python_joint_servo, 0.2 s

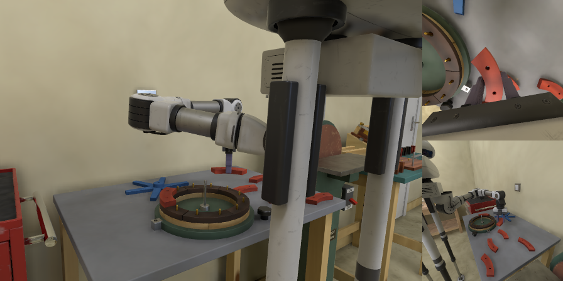R joints -39 97 85 121 82 90 49, 625 -154 95, 0 0 -100, 75 -66 0, 37. Torso joints 645. Base. Camera -143 488 351, 80 -58 -15, -59 -81 3
arm.servo_j([-0.682, 1.690, 1.490, 2.108, 1.429, 1.576, 0.862])
arm.gripper.move(0.037)
torso.move(0.645)
base.move(0.000, 0.000, 0.000)

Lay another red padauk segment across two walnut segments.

arm.servo_j([-0.857, 1.673, 1.458, 2.265, 1.420, 1.588, 1.060])
arm.gripper.move(0.027)
